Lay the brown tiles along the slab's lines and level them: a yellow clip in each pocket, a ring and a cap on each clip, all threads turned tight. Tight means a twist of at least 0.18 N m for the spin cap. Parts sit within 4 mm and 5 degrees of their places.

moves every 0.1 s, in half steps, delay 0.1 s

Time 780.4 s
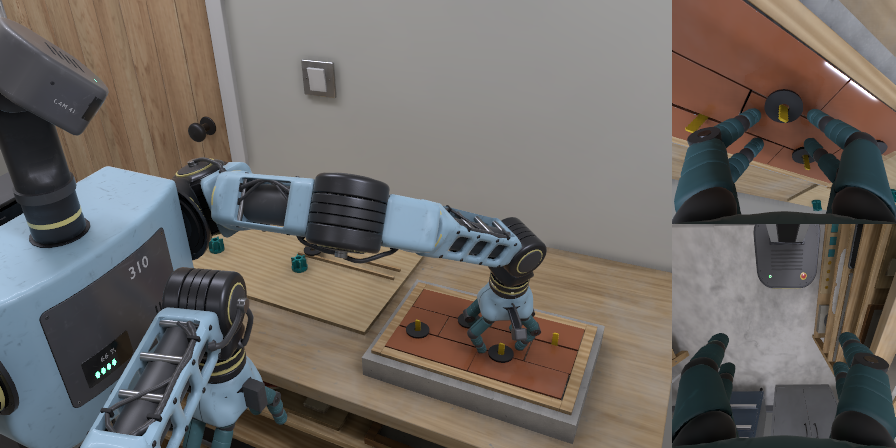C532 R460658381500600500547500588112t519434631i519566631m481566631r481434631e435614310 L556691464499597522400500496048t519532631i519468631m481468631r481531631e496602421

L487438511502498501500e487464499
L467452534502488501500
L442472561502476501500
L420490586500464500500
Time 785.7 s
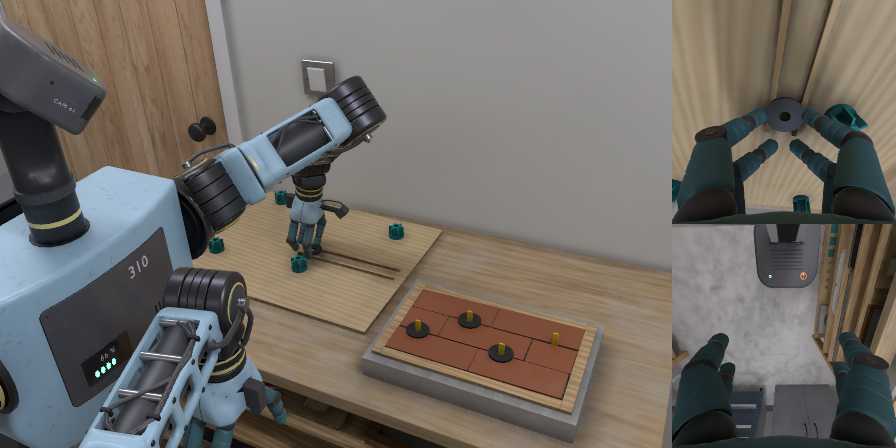C532 R460658381500600500547500588112t519434631i519566631m481566631r481434631e435614310 L468703561485599505467500406034t519526631i519475631m481487628r481513628e498602502

Li500514496m500501500
hold
L498494499
L498470499
L501440498
L510408490500502500500
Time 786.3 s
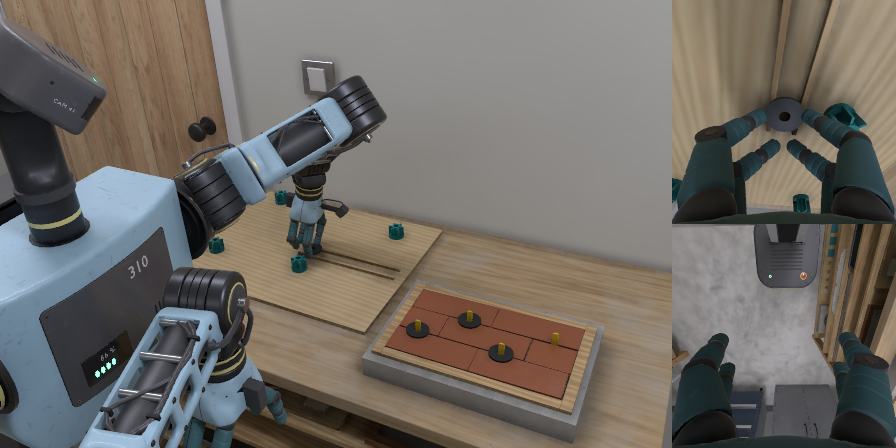C532 R460658381500600500547500588112t519434631i519566631m481566631r481434631e435614310 L468702561485599505467500406034t519525631i519475631m481488628r481511628e498601501

L526394476500506500500
L556414452500518500500e525450413
L582446430500528500500e524456403
L604476417500536500500e522464399
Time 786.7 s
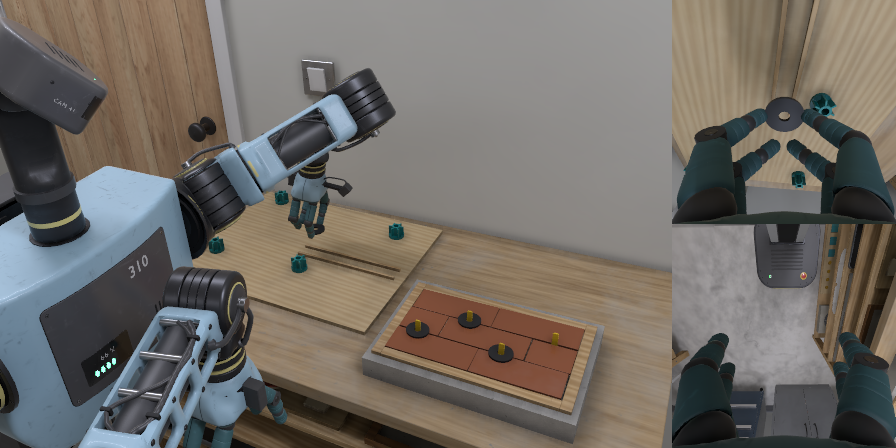C532 R460658381500600500547500588112t519434631i519566631m481566631r481434631e435614310 L472687558486599506464501407034t519525631i519475631m481488628r481511628e502595491

L609492411499540502500e518476397
L612498410499542502500
L611500409498542499500
L611498409498542499500
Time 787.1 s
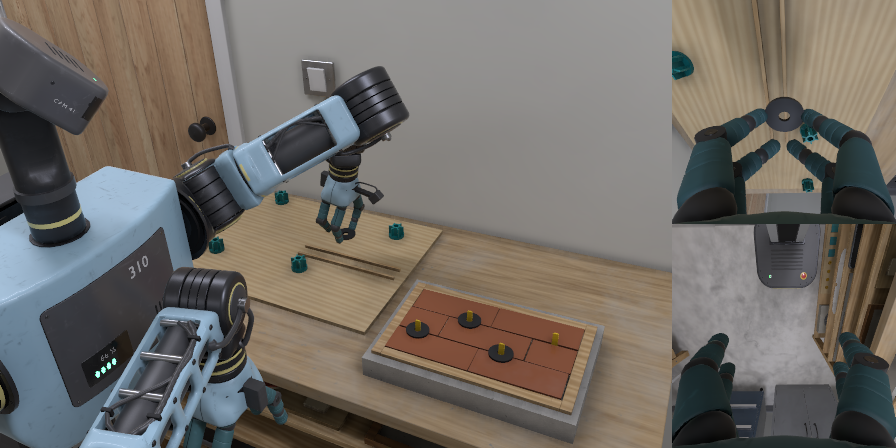C532 R460658381500600500547500588112t519434631i519566631m481566631r481434631e435614310 L491684544487599510444501417034t519525631i519475631m481488628r481511628e505589474

L611498409498540499500e499494414
L611498409498540499500e496498419
L612500410498540499500e494502427
L612500410498540499500e492508430
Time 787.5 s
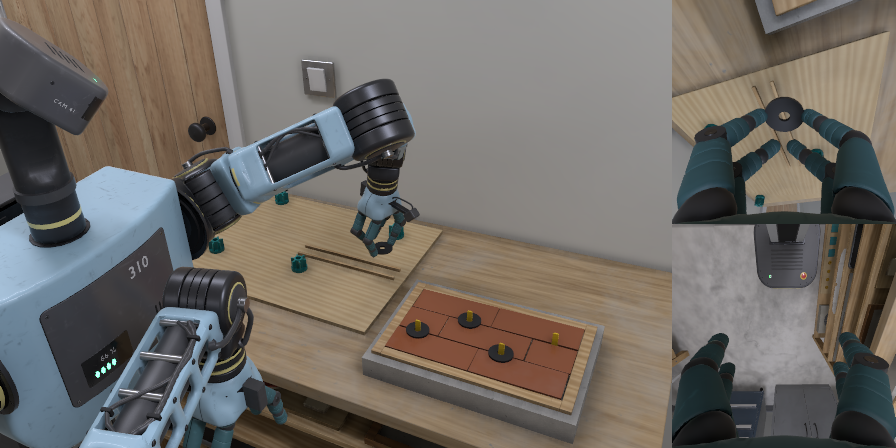C532 R460658381500600500547500588112t519434631i519566631m481566631r481434631e435614310 L510684529489599512426500433034t519525631i519475631m481488628r481511628e506589458

L612500410498540499500e492512438
L611498409499540497500e493514445
L611496409499542497500e495518453
L611498409498542499500e495520460
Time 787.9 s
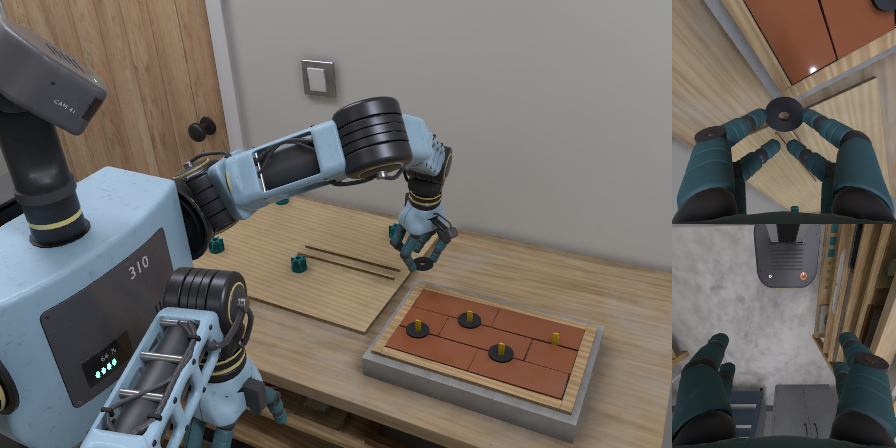C532 R460658381500600500547500588112t519434631i519566631m481566631r481434631e435614310 L529684514492599514412500452034t519525631i519475631m481488628r481511628e505590447

L612498410498542499500
L611498412498540499500
L612498410499540497500
L610498411499540497500e508536491
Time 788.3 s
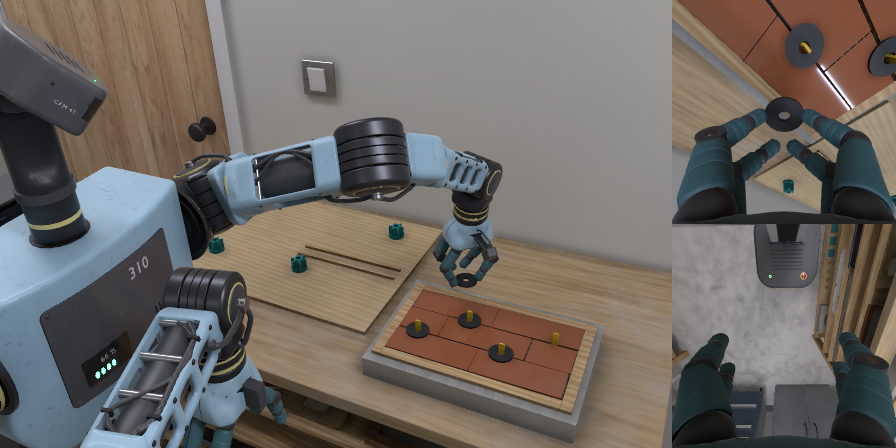C532 R460658381500600500547500588112t519434631i519566631m481566631r481434631e435614310 L546684501495599515404500471034t519525631i519475631m481488628r481511628e504595441

L611498409499542497500e514540504
L611498412499542497500e519544518
L606500416499540497500
L589506431499532497500
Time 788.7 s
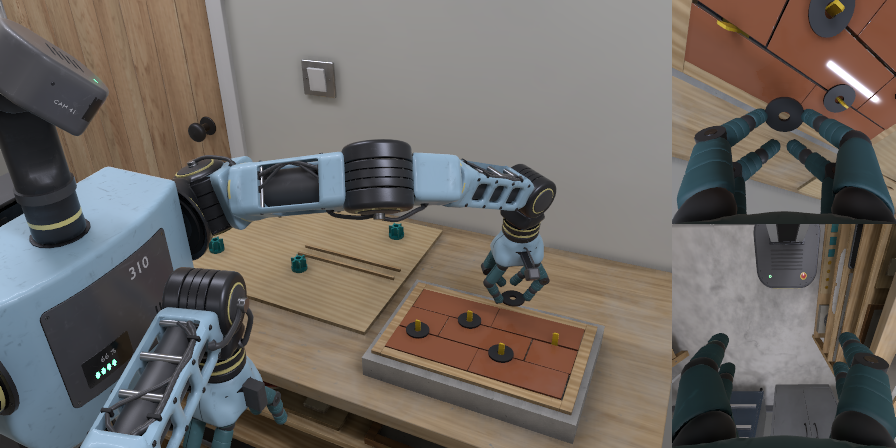C532 R460658381500600500547500588112t519434631i519566631m481566631r481434631e435614310 L568684484499599516400500498034t519525631i519475631m481488628r481511628e506601440

L565514448498522499500
L537512473498512499500
hold
L503500499499502497500
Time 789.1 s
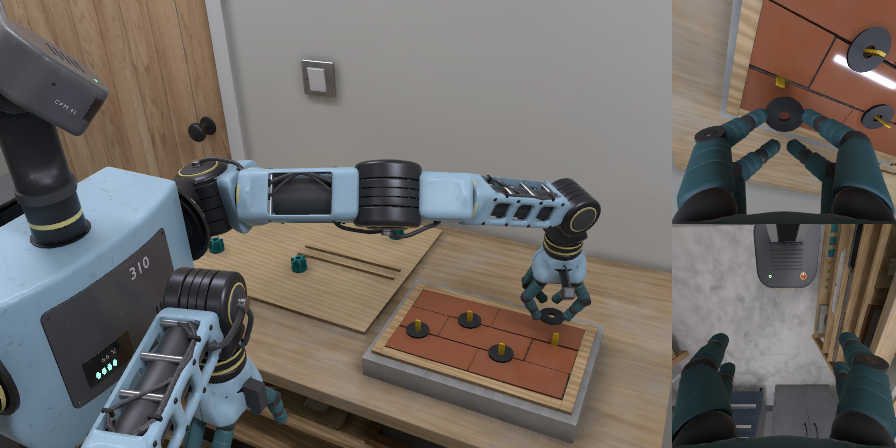C532 R460658381500600500547500588112t519434631i519566631m481566631r481434631e435614310 L580686474501599516401499512034t519525631i519475631m481488628r481511628e509610445

hold
hold
hold
hold
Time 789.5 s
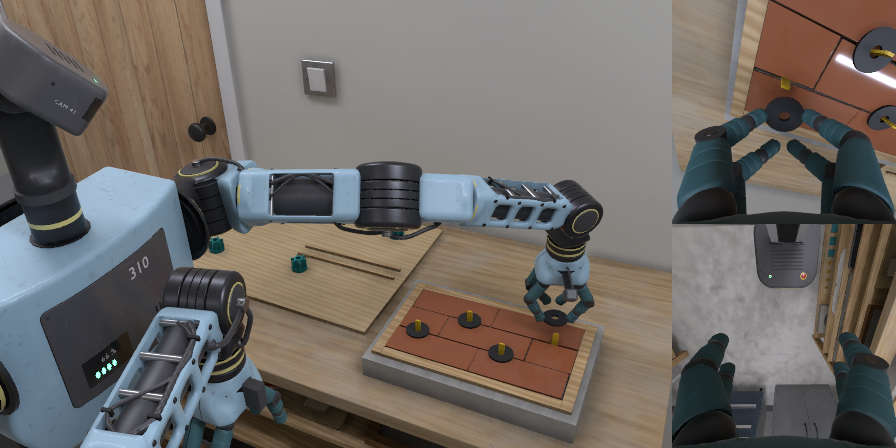C532 R460658381500600500547500588112t519434631i519566631m481566631r481434631e435614310 L582686474502599515401500514034t519525631i519475631m481488628r481511628e509611445

hold
L496496500
hold
hold
L496496500
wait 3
L491500479
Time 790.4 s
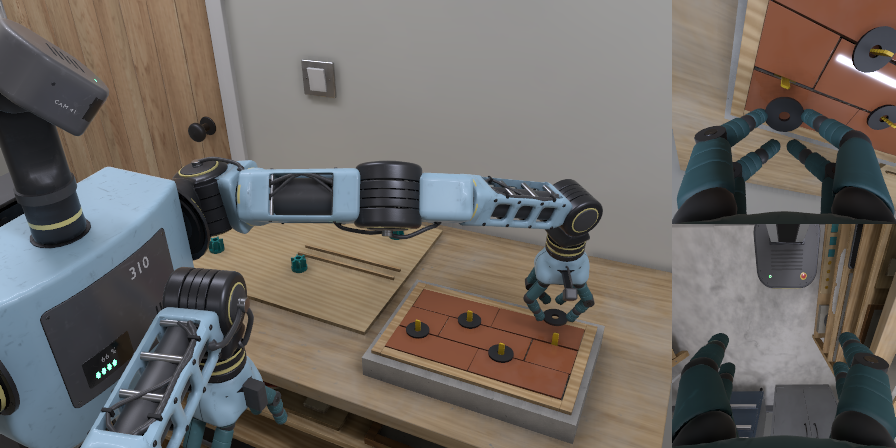C532 R460658381500600500547500588112t519434631i519566631m481566631r481434631e435614310 L582686474502599515401500514034t519525631i519475631m481488628r481511628e509610445

L488502461
L488508456
L491510467
L493516484499500502500
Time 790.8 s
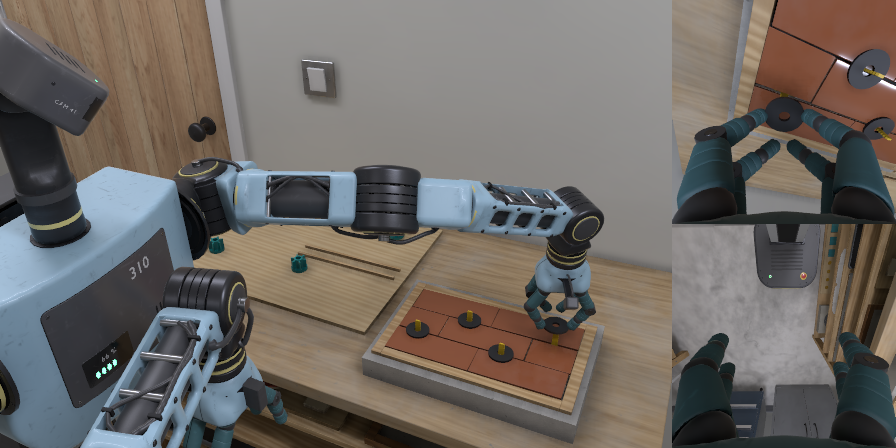C532 R460658381500600500547500588112t519434631i519566631m481566631r481434631e435614310 L581687468503599515401500514034t519525631i519475631m481488628r481511628e508610442

L496518495
L496524500
L497528501t500492498i500511497
L497520498t500497499i500504499
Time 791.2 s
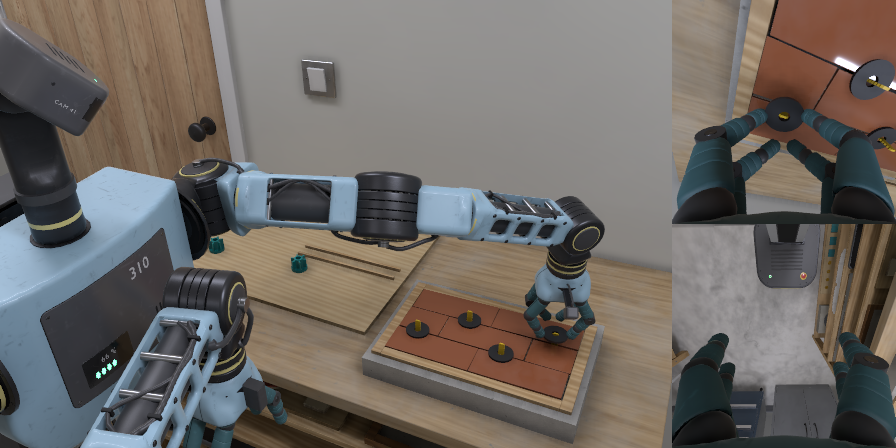C532 R460658381500600500547500588112t519434631i519566631m481566631r481434631e435614310 L581691467502599515401500514034t519525631i519475631m481488628r481511628e508612441

Lt500501500i500499500m500499500r500501500
Lt500503500i500497500m500497500r500503500
L496498500t500505500i500495500m500494500r500506500
Lt500508500i500493500m500485502r500515502
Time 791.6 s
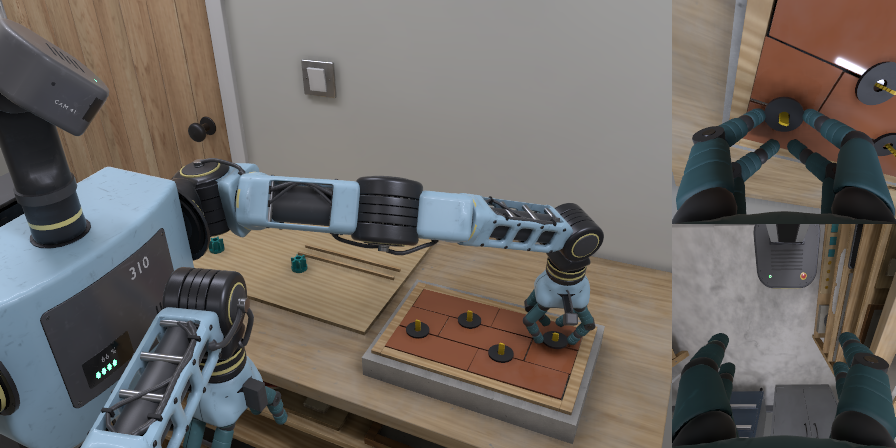C532 R460658381500600500547500588112t519434631i519566631m481566631r481434631e435614310 L581693467502599515401500514039t519527631i519472631m481487628r481512628e508614442

Lt500504500i500496500m500485503r500516503
Lt500501500i500499500m500487503r500513503
Lr500508502
Lm500496501
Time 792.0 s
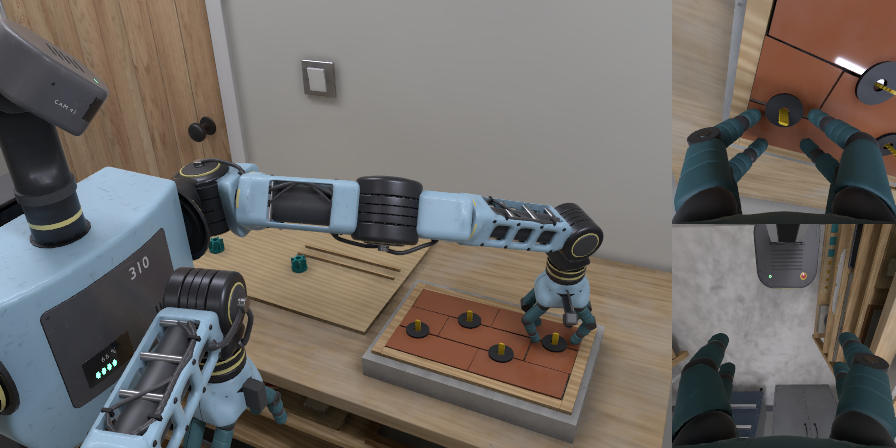C532 R460658381500600500547500588112t519434631i519566631m481566631r481434631e435614310 L581693467502599515401500514048t519533631i519468631m481473630r481526630e508614442

Lt500499500r500503500
hold
Lm500499500
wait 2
L498478499e496486502
L496456500t500494500i500506500m500506500r500494500e500474500
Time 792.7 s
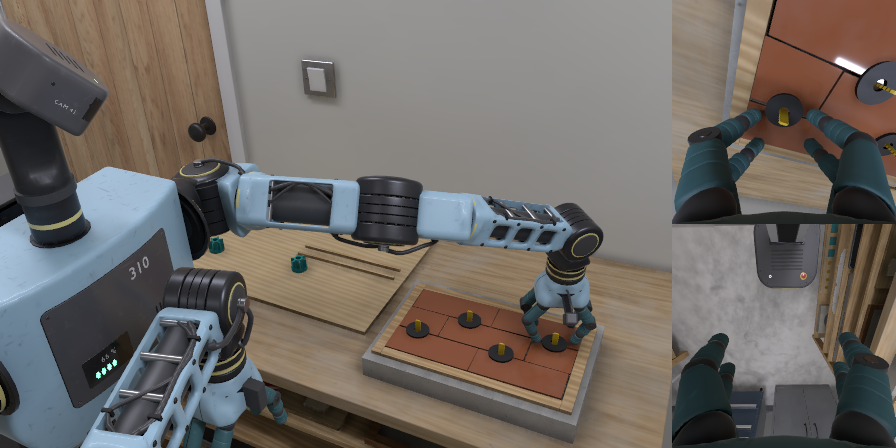C532 R460658381500600500547500588112t519434631i519566631m481566631r481434631e435614310 L581693467502599515401500514047t519531631i519469631m481469631r481531631e508614442

L493438500t500488500i500512500m500512500r500488500e494460494
L484436507500496500500t500488500i500512500m500512500
L461452524500480500500t500487500i500513500m500513500r500488500
L431472543498460499500t500498499i500503499m500503499r500498499
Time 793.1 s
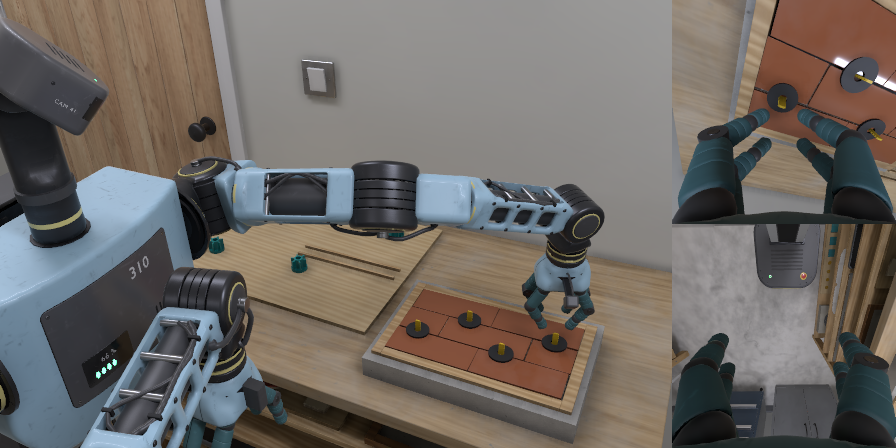C532 R460658381500600500547500588112t519434631i519566631m481566631r481434631e435614310 L580684468502599515401500512025t519520631i519479631m481479631r481521631e507608441

L405488560497442501500t500494498i500508497m500508497r500492498e478454471
L389496572496432500500t500497500i500504500m500504500r500496500e478452478
L381500577496428500500r500497501e482458487
L378502579496426500500i500502501r500498501e485464494
